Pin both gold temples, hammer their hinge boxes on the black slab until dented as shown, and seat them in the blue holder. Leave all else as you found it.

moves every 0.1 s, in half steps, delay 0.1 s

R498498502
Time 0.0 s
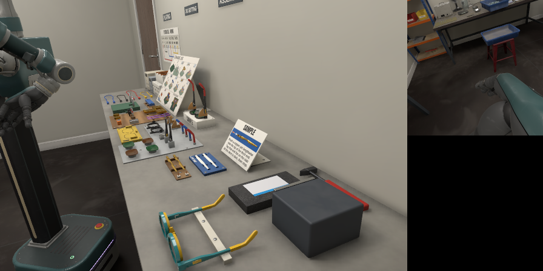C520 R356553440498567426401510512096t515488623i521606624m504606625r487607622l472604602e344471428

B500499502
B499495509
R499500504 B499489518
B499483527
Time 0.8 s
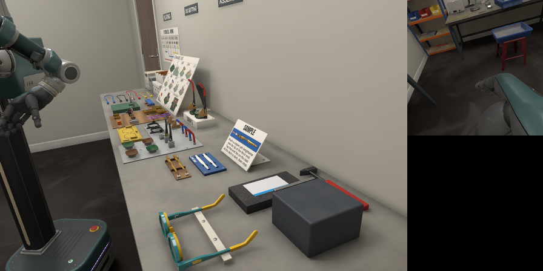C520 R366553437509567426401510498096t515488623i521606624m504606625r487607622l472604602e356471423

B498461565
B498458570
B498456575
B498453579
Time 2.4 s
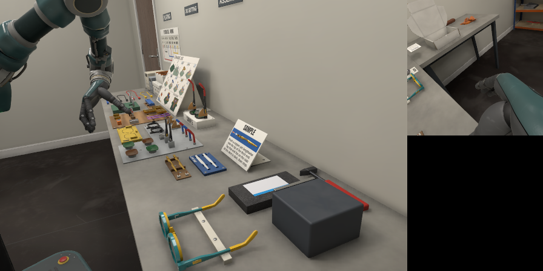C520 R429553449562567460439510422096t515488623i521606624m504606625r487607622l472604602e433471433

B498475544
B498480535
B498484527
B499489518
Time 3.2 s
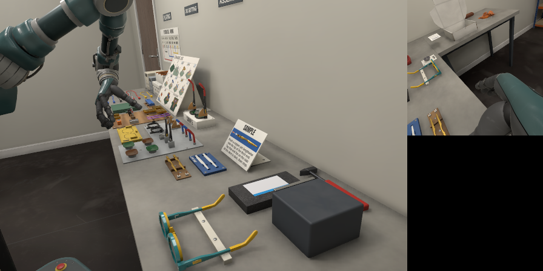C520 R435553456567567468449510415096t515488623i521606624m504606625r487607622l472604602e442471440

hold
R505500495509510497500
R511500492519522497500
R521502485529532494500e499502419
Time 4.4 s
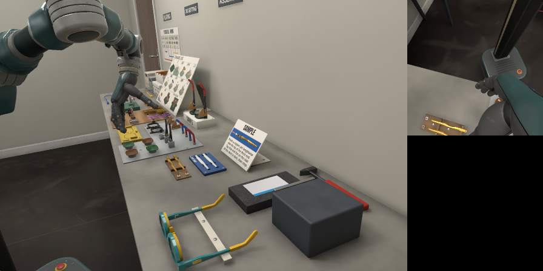C520 R448555447553579470415549479096t515488623i521606624m504606625r487607622l472604602e438490393

R511500494517518495500e484550457
R511502492519522495500e472478469
R516500488523528496500e457430465
R519500485527532494500
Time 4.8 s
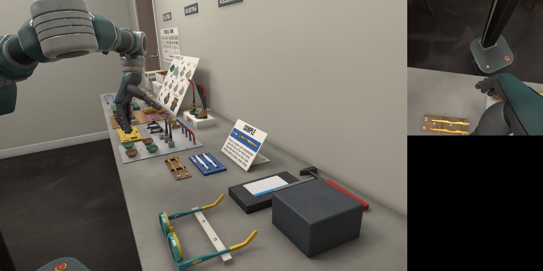C520 R451556446551582473415553500096t515488623i521606624m504606625r487607622l472604602e433490385

R523500481533538493500
R527502480537542494500
R530502478540544492500
R530502476538544490500
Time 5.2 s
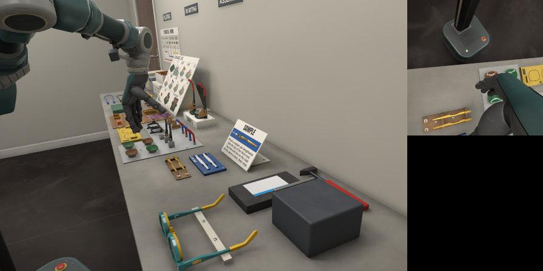C520 R457557442548585480424552538096t515488623i521606624m504606625r487607622l472604602e420478377

R528500476538546488500
R528500478536546487500
R530500478537544486500
R530502478537544486500
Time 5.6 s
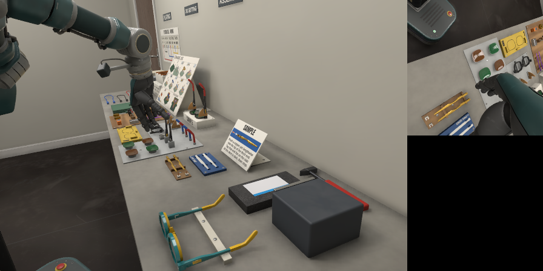C520 R463557437550585487447543573096t515488623i521606624m504606625r487607622l472604602e407474369

R530502478539544486500
R530502478538544488500
R530500478538544488500
R530500478537544486500
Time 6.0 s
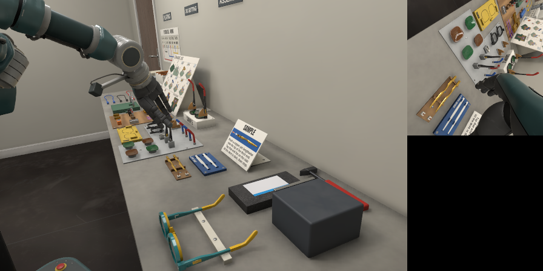C520 R470558432555583493478522595096t515488623i521606624m504606625r487607622l472604602e398475364

R529502480537546486500
R529502480536546487500
R529502480536546491500
R531500481533548493500
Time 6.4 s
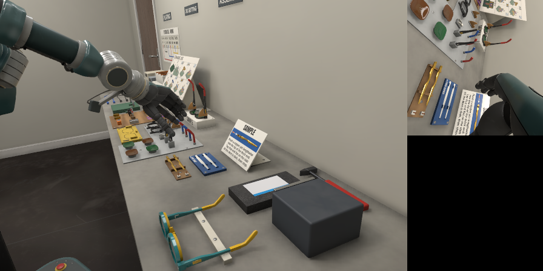C520 R477558427560580496512497599096t515488623i521606624m504606625r487607622l472604602e393475362

R533500481533550495500
R533500481533550499500e527478522
R533500481533550499500e531484521
R532500479531550499500e531492519
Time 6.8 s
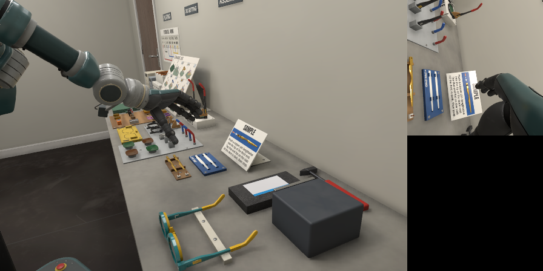C520 R484559423559581493546473585096t515488623i521606624m504606625r487607622l472604602e398470366

R532502479531550499500e530502515
R532500479533550499500e529510511
R531500481533550499500e529514509
R531500481533550499500e529518507
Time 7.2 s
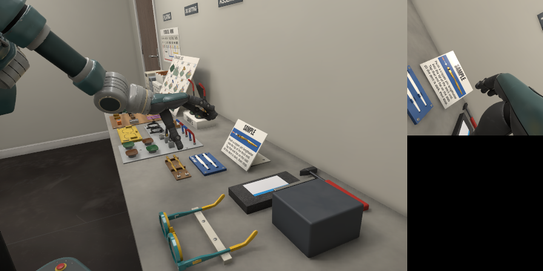C520 R491559418556582492572456554096t515488623i521606624m504606625r487607622l472604602e404471369

R531502481530550501500
R532500479530550501500
R534502479528552504500
R533506481523552510500
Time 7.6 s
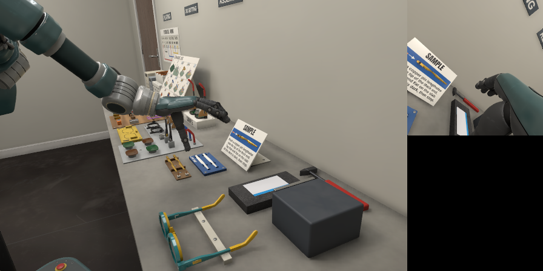C520 R498560413552585491585450514096t515488623i521606624m504606625r487607622l472604602e409475370

R531510483518554515500
R531512483518554517500
R531512481518554517500
R531510481520554517500
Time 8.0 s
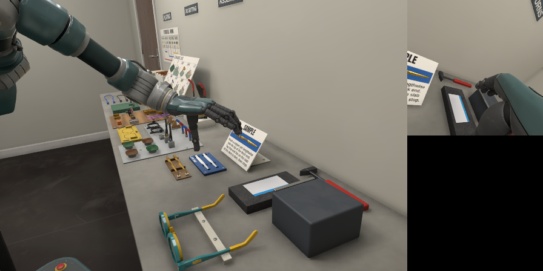C520 R505562409537592486588460473096t515488623i521606624m504606625r487607622l472604602e418479374

R531510481519554519500
R531512481517554519500
R531512481517554519500
R531512481518554517500
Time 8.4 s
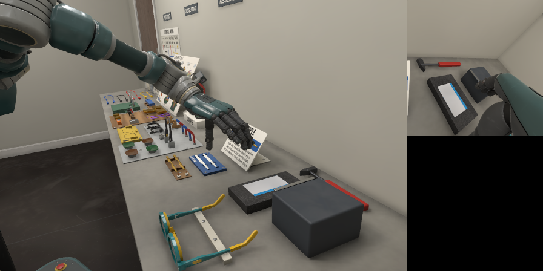C520 R512565405518598488574478436096t515488623i521606624m504606625r487607622l472604602e426489377

R532510479520554517500
R530510478518552517500
R525508482516546515500
R518508487512536512500
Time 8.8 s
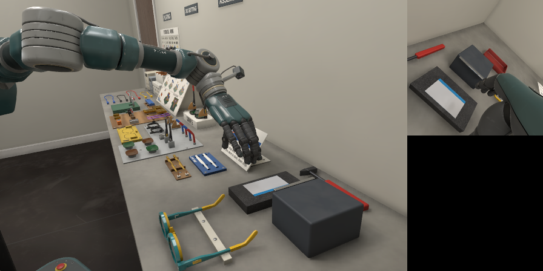C520 R518568401503600497547496412096t515488623i521606624m504606625r487607622l472604602e433502382

R509504491507520507500
hold
R496496497498502498500
hold
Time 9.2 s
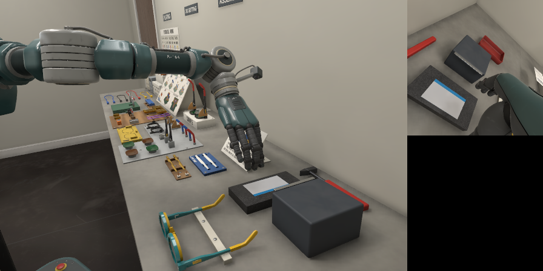C520 R519568400500600500538500408096t515488623i521606624m504606625r487607622l472604602e435506385

hold
hold
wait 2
R494496499
hold
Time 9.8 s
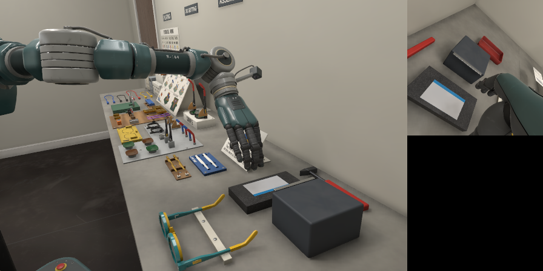C520 R519568400500600500538500407096t515488623i521606624m504606625r487607622l472604602e435506384

hold
hold
R510510498
R528522492
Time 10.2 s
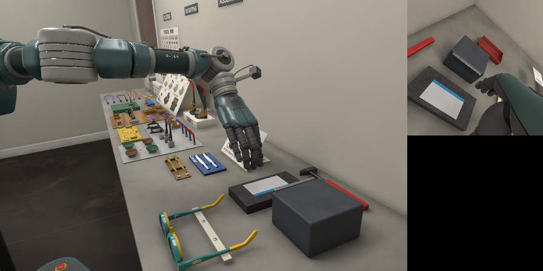C520 R520569399500600500538500407096t515488623i521606624m504606625r487607622l472604602e436507385

R546536489
R555542486500502500500
R551546488
R538546488
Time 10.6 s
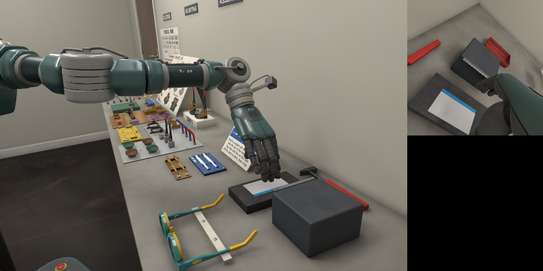C520 R530578397499600500537500407096t515488623i521606624m504606625r487607622l472604602e441520394

R521536493500500498500
R507526497
R498512498
hold
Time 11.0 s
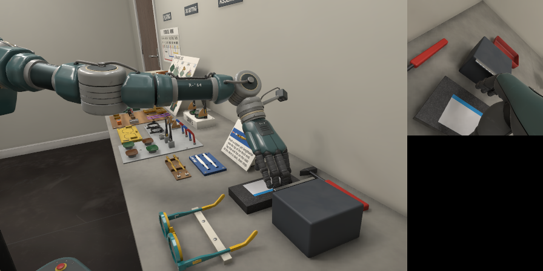C520 R534584396499600500537501407096t515488623i521606624m504606625r487607622l472604602e443524399

hold
hold
R496504501
R497510504
R497516504
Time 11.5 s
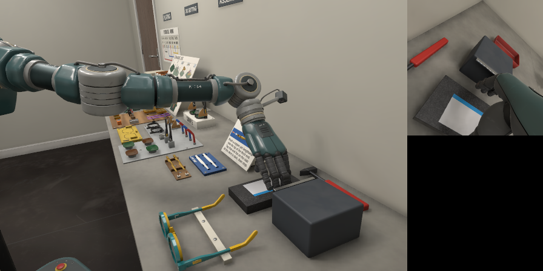C520 R534585396500600500537500407096t515488623i521606624m504606625r487607622l472604602e443525399

R496520501
R494522499
R496520499
R496516499
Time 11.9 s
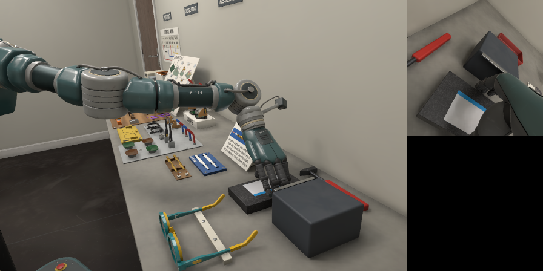C520 R534590396500600500537500407096t515488623i521606624m504606625r487607622l472604602e443527401

R496510501
R496504499
hold
hold
